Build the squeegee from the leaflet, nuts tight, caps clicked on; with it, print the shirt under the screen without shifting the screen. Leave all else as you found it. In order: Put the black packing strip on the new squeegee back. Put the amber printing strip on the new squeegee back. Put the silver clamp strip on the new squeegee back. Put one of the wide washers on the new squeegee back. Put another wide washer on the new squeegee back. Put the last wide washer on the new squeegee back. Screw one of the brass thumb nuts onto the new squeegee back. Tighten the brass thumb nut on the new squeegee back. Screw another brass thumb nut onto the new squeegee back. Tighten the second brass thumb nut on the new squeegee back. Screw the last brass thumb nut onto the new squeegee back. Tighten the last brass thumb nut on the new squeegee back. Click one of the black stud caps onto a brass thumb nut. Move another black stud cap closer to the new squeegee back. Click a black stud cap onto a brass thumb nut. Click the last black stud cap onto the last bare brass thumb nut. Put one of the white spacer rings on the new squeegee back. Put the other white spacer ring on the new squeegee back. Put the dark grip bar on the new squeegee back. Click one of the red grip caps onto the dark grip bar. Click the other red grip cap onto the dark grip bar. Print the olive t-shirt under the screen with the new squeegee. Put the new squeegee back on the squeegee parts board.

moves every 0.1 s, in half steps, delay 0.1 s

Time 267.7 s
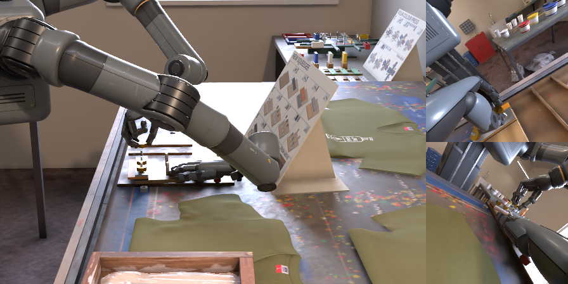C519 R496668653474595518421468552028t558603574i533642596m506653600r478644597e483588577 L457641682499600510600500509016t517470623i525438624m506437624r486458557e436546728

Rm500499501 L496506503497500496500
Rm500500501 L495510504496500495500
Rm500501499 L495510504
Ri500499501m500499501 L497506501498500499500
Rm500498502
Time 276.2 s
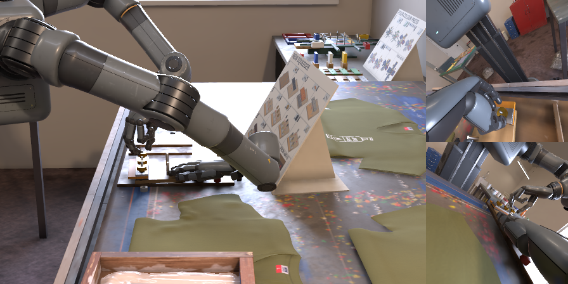C519 R496668653474595518421468552028t558603574i533643596m506653601r478644597e483588577 L456645682500600499573500569025t517474624i525432625m506433624r487460566e423552745

L499508502t500494500i499506500m500504501
L503518504
L503518504t500494499i499506499m500505500
Rm500498502 Lt500498499i500502499
L500504500500506500500t501487496i499508498m500505498r500500499
Rm500498503 L500502500501516498500t502476492i499512496m500510496r500500497
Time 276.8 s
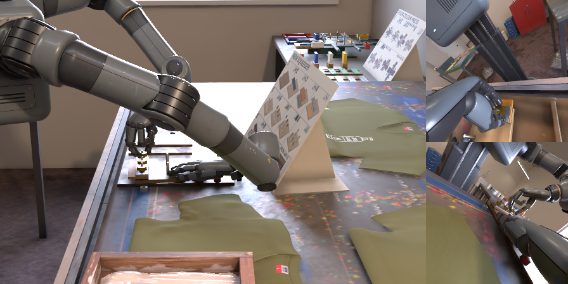C519 R496668653474595518421468552028t558603574i533643596m506653601r478644597e483588577 L456648683500600499573501569018t517471624i525437625m506437625r487460566e424553744

L502502501501534498500t503470488i499516494m500513494
L502504501500552500500t503471489r500500497
Rm500498502 L501504498502570501500i499515495r500500497e545496452
Rm500499501 L501504498502586501500r500500497
L503504499500604500500r500500497
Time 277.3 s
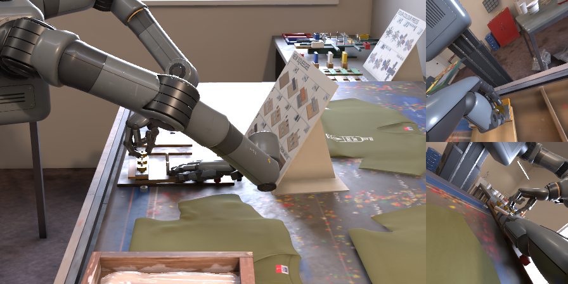C519 R496668653474595519421468552028t558603574i533643596m506653602r478644597e483589577 L456648683500600500595500530015t517469623i525438625m506437624r487460562e433552735

L503504499500614500500
L501504498502620501500r500499497e539474430
L501504498503622499500
L500504500501620498500
Rm500498502 L500504500500620500500r500499499
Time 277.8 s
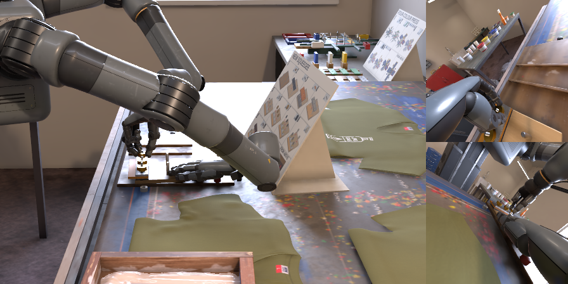C519 R496668653474595519421468552028t558603574i533643596m506653601r478644597e483589577 L457648683501600500572500431015t517469623i525438625m506437624r487459558e441546719

L500504500502620501500e505454457
L500504500502622501500
L500502500500620500500
L501502503500620500500
L501502503500622500500
